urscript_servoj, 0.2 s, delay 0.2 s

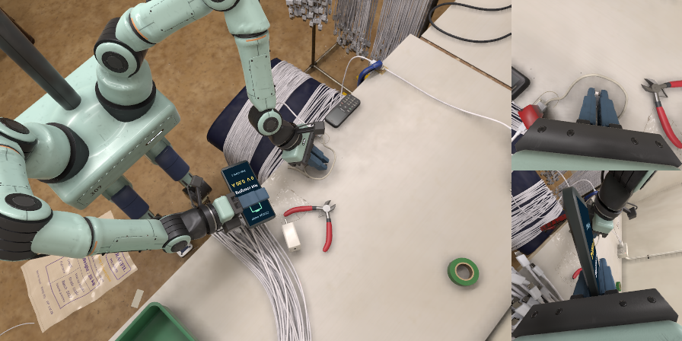R joints -5 52 11 108 107 36 -73, 405 155 107, 26 90 -34, 27 27 93, 13. L joints 35 36 21 118 42 -37 128, 433 345 19, 55 28 -78, 45 -89 0, 10. Torso joints 308. Camera 690 -8 986, -35 21 -91, 71 69 -12
servoj([-0.0922, 0.9035, 0.1981, 1.8791, 1.8720, 0.6298, -1.2668]) # right
rq_move(221) # right
servoj([0.6056, 0.6342, 0.3587, 2.0569, 0.7267, -0.6430, 2.2345]) # left
rq_move(227) # left
set_torso([0.308])

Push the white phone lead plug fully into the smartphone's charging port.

servoj([-0.0922, 0.9016, 0.1984, 1.8800, 1.8710, 0.6293, -1.2646]) # right
rq_move(255) # right
servoj([0.6052, 0.6305, 0.3592, 2.0606, 0.7280, -0.6431, 2.2348]) # left
rq_move(196) # left
